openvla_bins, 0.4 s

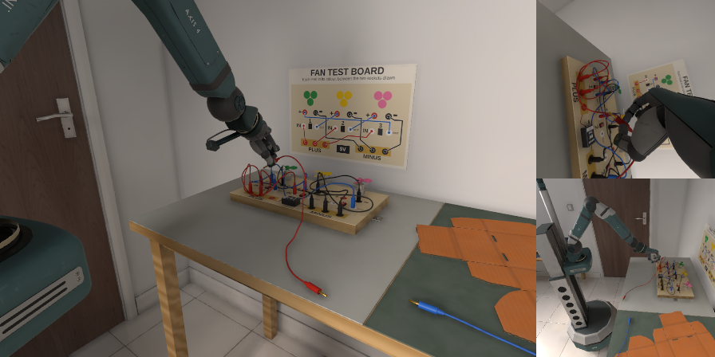R 23 -38 831, 53 77 35, 10 -46 88, 0, tips 20 37 106, 20 56 108, 6 45 63. Base. Camera 364, -3 -95 -31

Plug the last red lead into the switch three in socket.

199 120 141 112 132 91 0 128 128 128 128 129 129 128 128 128 128 128 128
